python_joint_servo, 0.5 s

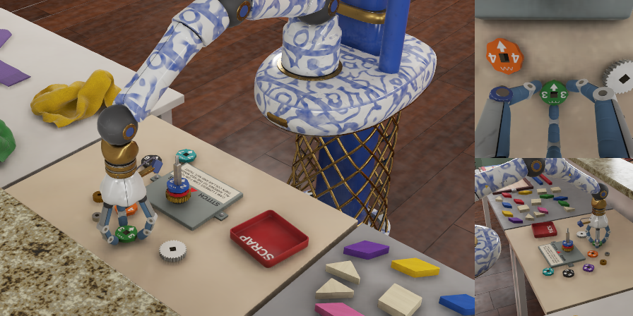R joints -4 68 -6 57 6 55 -62, 674 11 18, 1 0 -100, 50 87 0, 46, tips 0 -31 146, 27 16 146, -27 16 146. Torso joints 488. Base. Camera 1387 925 980, -62 -54 -56, -66 75 2
arm.servo_j([-0.065, 1.179, -0.098, 0.997, 0.111, 0.960, -1.088])
arm.gripper.move(0.046)
arm.move_thumb(0.000, -0.031, 0.146)
arm.move_index(0.027, 0.016, 0.146)
arm.move_middle(-0.027, 0.016, 0.146)
torso.move(0.488)
base.move(0.000, 0.000, 0.000)

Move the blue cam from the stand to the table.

arm.servo_j([-0.064, 1.183, -0.098, 1.000, 0.111, 0.951, -1.088])
arm.gripper.move(0.056)
arm.move_thumb(0.000, -0.036, 0.146)
arm.move_index(0.031, 0.018, 0.147)
arm.move_middle(-0.031, 0.018, 0.146)
